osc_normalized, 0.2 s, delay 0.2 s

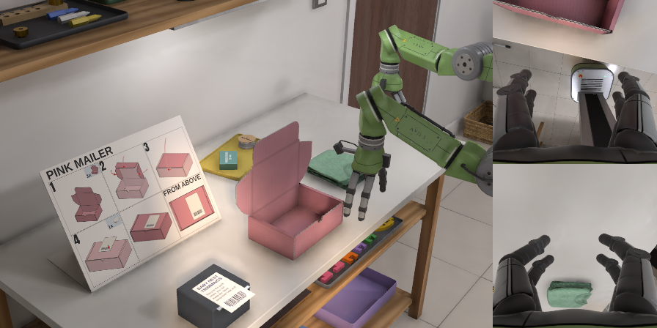R 573 -399 88, -2 9 -100, -100 2 3, 73, tips 18 -45 147, 18 44 147, -18 44 147, -18 -44 147. L 417 191 137, 0 0 -100, 0 -100 0, 126, tips 18 74 147, 18 -74 147, -18 -74 147, -18 74 147. Base. Camera -8 1523 993, 43 -76 -48, -87 -50 0

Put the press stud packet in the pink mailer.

[0.010, -0.016, -0.003, 0.001, -0.006, 0.023, -0.17, 0.000, 0.000, 0.000, 0.000, 0.000, 0.000, 0.000, 0.000, 0.000, 0.000, 0.000, 0.000, 0.000, 0.000, 0.000, 0.000, 0.000, 0.000, -1.00, 0.000, 0.000, 0.000, 0.000, 0.000, 0.000, 0.000, 0.000, 0.000, 0.000, 0.000, 0.000, 0.000, 0.000, 0.000]
